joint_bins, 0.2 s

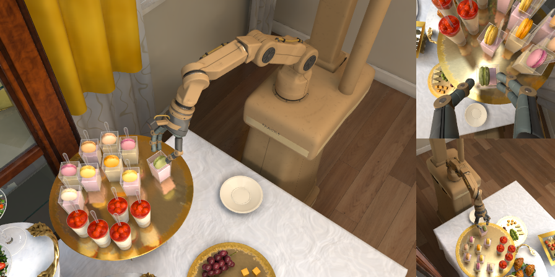R joints 11 48 43 -19 70 70, 567 -95 395, 50 -9 -86, -18 -98 0, 35, tips 0 -25 123, 10 24 123, -10 24 124. Torso joints 551. Camera 965 372 1242, -48 -38 -79, -63 78 0

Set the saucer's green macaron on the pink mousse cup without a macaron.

128 107 146 127 132 127 143 128 124 128 128 132 128 128 132 128 128
